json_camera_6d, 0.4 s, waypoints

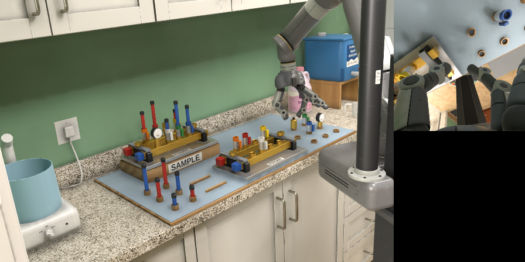R 376 -70 1642, 15 94 30, 98 -18 6, 31, tips 0 -28 176, 30 120 161, 0 26 178, -30 124 157. Camera 1502, -9 -95 -31
{"arm": {"position": [0.376, -0.070, 1.642], "rotation": [-0.113, -0.281, 0.953, 0.982, -0.178, 0.064], "gripper": 0.031, "thumb": [0.000, -0.028, 0.176], "index": [0.030, 0.120, 0.161], "middle": [0.000, 0.026, 0.178], "ring": [-0.030, 0.124, 0.157]}}

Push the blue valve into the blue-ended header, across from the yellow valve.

{"arm": {"position": [0.441, -0.089, 1.717], "rotation": [0.025, -0.310, 0.950, 0.989, -0.128, -0.068], "gripper": 0.031, "thumb": [0.000, -0.029, 0.176], "index": [0.030, 0.122, 0.159], "middle": [0.000, 0.026, 0.178], "ring": [-0.030, 0.124, 0.157]}}
